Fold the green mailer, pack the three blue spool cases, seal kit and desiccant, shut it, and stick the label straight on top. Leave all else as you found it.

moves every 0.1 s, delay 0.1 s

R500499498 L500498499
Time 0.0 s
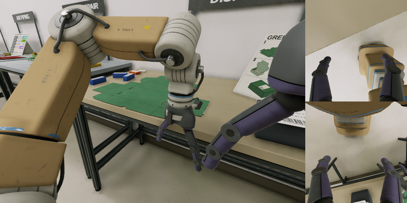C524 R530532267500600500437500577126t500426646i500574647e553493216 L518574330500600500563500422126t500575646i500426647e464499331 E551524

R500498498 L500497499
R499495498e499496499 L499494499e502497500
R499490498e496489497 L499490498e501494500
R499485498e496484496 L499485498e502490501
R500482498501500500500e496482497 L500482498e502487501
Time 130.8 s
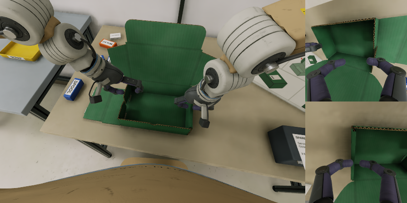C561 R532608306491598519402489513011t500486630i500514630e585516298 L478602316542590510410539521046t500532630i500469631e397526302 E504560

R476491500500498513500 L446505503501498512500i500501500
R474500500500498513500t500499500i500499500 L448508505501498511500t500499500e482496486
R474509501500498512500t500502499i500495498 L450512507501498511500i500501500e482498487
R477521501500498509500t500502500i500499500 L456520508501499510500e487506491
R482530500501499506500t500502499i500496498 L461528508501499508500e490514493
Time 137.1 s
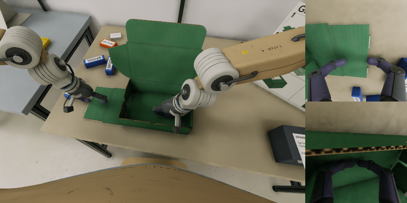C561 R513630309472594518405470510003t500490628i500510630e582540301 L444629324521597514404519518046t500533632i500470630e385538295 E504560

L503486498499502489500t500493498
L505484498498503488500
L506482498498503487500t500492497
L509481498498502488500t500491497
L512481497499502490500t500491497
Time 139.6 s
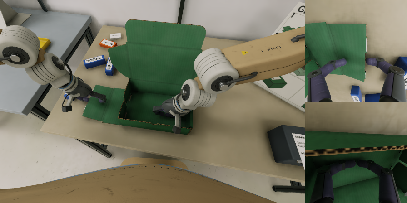C561 R513630309472594519405470510003t500491628i500510630e582540301 L444629325521597514403518519044t500530630i500470630e385537295 E504560

L515489497499501493500t500487500i500512500
L514484497499501492500t500488500i500512500
L512481497499501493500t500499500i500512500
Rt500492506 L512479498499501495500t500505499i500499499
L511481498t500503498i500499498
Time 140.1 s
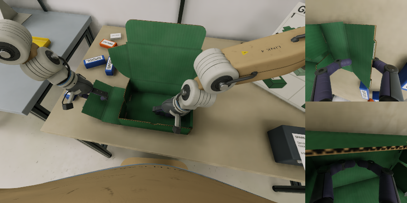C560 R513630309472594519405470510003t500490628i500510630e582540301 L451621323532594512407530520023t500523630i500483630e383536294 E504560

L510485499500501499500t500499498i500501497
L507490499500501499500t500497498
L504494499500500498500t500493498i500507498
L502496499
L501497500500500499500
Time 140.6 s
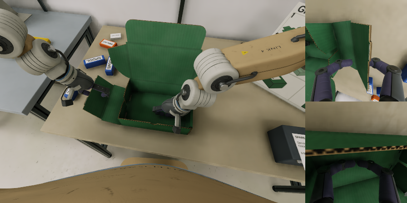C560 R513630309472594519405470510003t500490628i500510630e582540301 L454617323535593512407532520016t500519628i500487627e383534294 E504560

L502497500499501499500t500496500i500503500
L502498499499501498500t500496500i500503500
L502498499500500498500t500496499i500503500
L502498500t500496499i500503500
Rt500493506 Lt500496499i500503500
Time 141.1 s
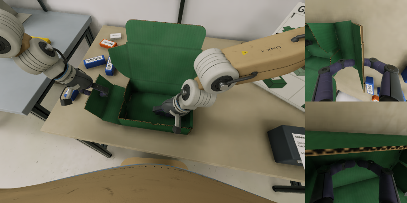C560 R513630309472594519405470510003t500490628i500510630e582540301 L454616323537592511408535520007t500515628i500491627e383534293 E504560

Lt500496500i500503500
L501499499t500496500i500503500
Lt500496500i500503500
L502498499t500496500i500503500
L507490498t500496500i500503500
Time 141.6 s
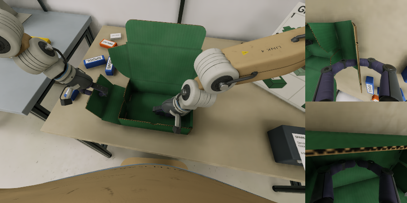C560 R514630309472594519405470510003t500491628i500510630e582540301 L454616323537592511408535520000t500511628i500495627e382534293 E504560

L513480497t500496499i500504499
L518476497501500504500t500495499i500505498
L522477496501499510500
Rt500492506 L524481496501498514500t500495498i500506497e547470528
L523486496502497517500i500507496e557470528
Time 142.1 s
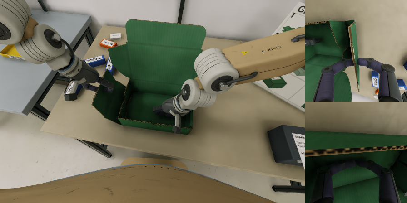C560 R513630309472594519405470510003t500491628i500510630e582540301 L463606322527596513405524520000t500510629i500494629e395524301 E504560

L522490496503497517500e561473523
L523492496503497515500e563472515
L525495495502498511500e556476508
L527497495501499507500e548482503
L529499495e539490501
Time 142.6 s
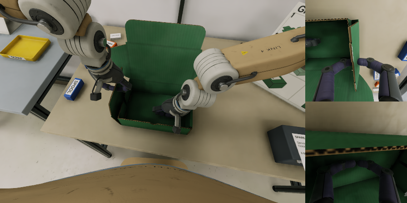C561 R513630309472594519405469510003t500491628i500510630e581540301 L475603320503598517401500516000t500510629i500494630e425512308 E504560

L528501495
L509501498
L483499502
L469499504500500496500i500510493
Rt500491506 L468501504499501494500
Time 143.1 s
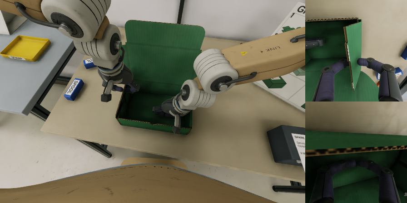C560 R513630309471594519405469510002t500491628i500510630e581540301 L474603320504598517401501516000t500510629i500494630e424511308 E504560

L473503503498502491500
L478504503498502488500
L480505502498502485500
L482506502498503485500
L482508502498503484500
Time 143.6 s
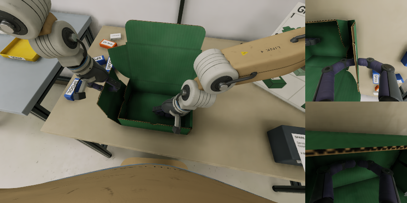C561 R513630309472594519405469510003t500491628i500510630e582540301 L463606322526596513405523519000t500510629i500495629e396520301 E504560

L482510502497503484500t500496498i500506496
L487505501498502490500t500498499i500503498
L495497500500500496500t500501500i500499500
L500491500t500503500i500498500
L500489500t500505500i500496500
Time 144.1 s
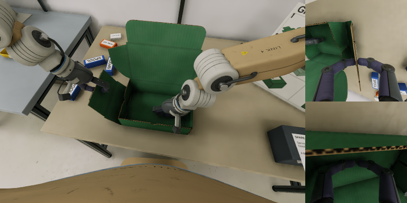C561 R513630309472594519405469510003t500490628i500510630e582540301 L458607322541591510410538521002t500512630i500493630e383526293 E504560

L499486500500500502500t500514500i500484500
Rt500492506 L498481500500500504500t500519500i500478501
L497473500501499506500
L496469500501498508500
L497478499501499506500t500501500
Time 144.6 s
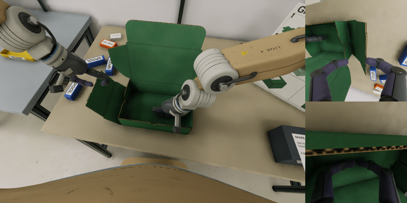C560 R513630309472594519405470510003t500490628i500510630e582540301 L456596323534593512407531520043t500532630i500472631e385519293 E504560

L500490500t500499500
hold
L501499499
Rt500493506 L500499499
L488502499498500502500
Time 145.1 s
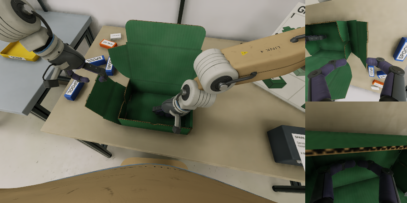C560 R513630309472594519405470510003t500490628i500510630e582540301 L456594323532594512406529520043t500531630i500470631e386517293 E504560

L474507499496499503500
L465510498495499503500
Rt500492506 L463511498495499503500
L464511499495500503500
L465510499495500504500e490502490
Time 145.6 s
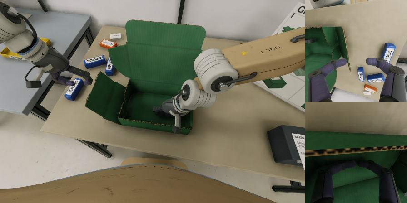C560 R513630309472594519405470510003t500491628i500510630e582540301 L438599323527596505405526517043t500531630i500470631e378521287 E504560

L477506498496499503500
R500510498 L491502499
L499500499500500501500
L501499499
Rt500492506 L501500499
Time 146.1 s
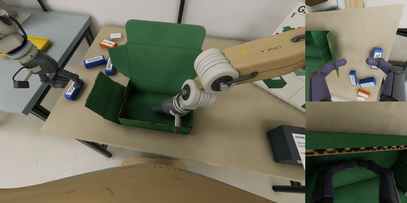C560 R513630309472594519405470510003t500491628i500510630e582540301 L432601322525597501404524515043t500531630i500470631e377520285 E504560

L502515500500500499500
L504534499500500498500
R500511498 L508543497500500498500
L514539497500500498500
L524532495500500497500
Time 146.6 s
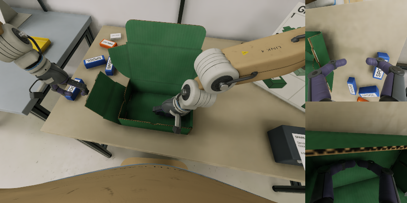C560 R514630309472594519405470510003t500491628i500510630e582540301 L435617322527596500405527516043t500531630i500470631e379529289 E504560

L534524494500500496500
L541515494500500495500e517510517
L542507494500500495500
L538500494500500496500
L531495495500500497500
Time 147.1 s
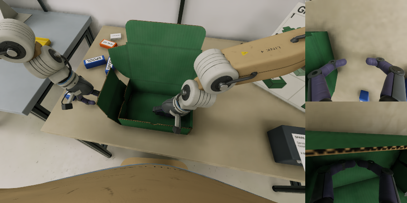C561 R513630309472594519405470510003t500491628i500510630e582540301 L454625319534594500407534516043t500531630i500470631e387534297 E504560

L521489496500500498500
L513484497500500498500
Rt500491506 L508480499500500497500
L507478499500500496500i500499500
L509480499500500496500
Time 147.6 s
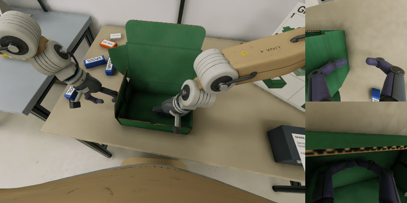C561 R513630309472594519405470510003t500491628i500510630e582540301 L461617318539592500409539515043t500531630i500471630e388532298 E504560

L513484497499500495500
L518490497499501495500i500498500
Rt500492506 L521495497499500495500e507500505
L523498496499500496500
L524499496500500496500i500498501
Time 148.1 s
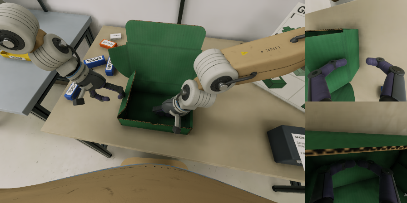C560 R513630309472594519405470510003t500490628i500510630e582540301 L471612316547588498413546515043t500531630i500471630e391531299 E504560

L522500496500500497500
L520502496500500498500i500495503
L516505496i500493504
L512509497500500501500i500492504
L507512498500500504500i500493503
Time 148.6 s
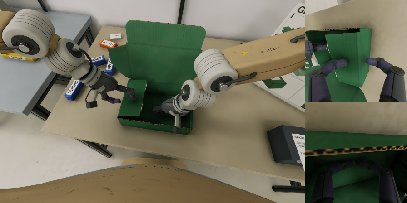C560 R513630309472594519405470510003t500491628i500510630e582540301 L479614315549587498414549515044t500531630i500470630e396534303 E504560

L505513498501500507500t500497500i500500502
L503514499502500510500t500496499i500505499
L502513499502499512500t500495499i500508498
L502513499502499513500
L502512499502500512500
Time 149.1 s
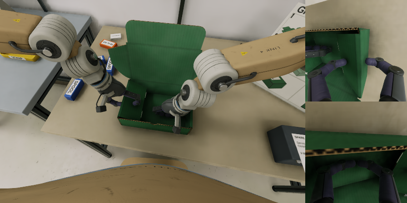C560 R513630309472594519405470510003t500491628i500510630e582540301 L480621315533594500407533515039t500528629i500472629e408534308 E504560

L501510499502500511500i500502500
L500509499502499509500t500497500
L499508499501499507500
L498506499501500505500t500496499i500504500e513497503
L498505499501500504500t500495499i500505500
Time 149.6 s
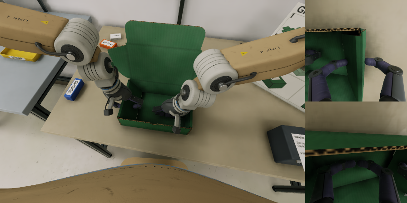C560 R513630309472594519405470510003t500491628i500510630e581540301 L479625315520598503403519515036t500526629i500473629e418532311 E504560

L497504500500500503500t500495499i500506499
L498502500500500502500t500495500i500506499
L498502500500500502500t500495499i500507498
L498501499t500495499i500507498
L498501499500500501500t500495499i500508498
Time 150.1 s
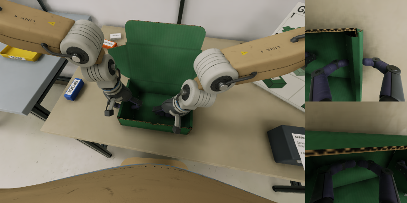C560 R513630309472594519405470510003t500491628i500510630e581540301 L478627315516599503402515515026t500521628i500478629e420532311 E504560

L498501500t500494499i500509498
L498500500500500501500t500494498i500509497
L497500500t500493499i500510497
L497501500501500501500t500493498i500512496
Lt500492497i500513495
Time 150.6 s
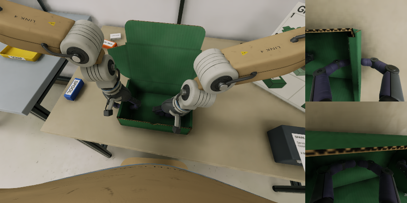C560 R513630309472594519405469510002t500491628i500510630e581540301 L477627315515599503402514515021t500517628i500480629e419532311 E504560

Li500515494
Lt500492496
Rt500491506 Li500516493
hold
L499501499499500498500t500491495i500517492
L499500499499500495500
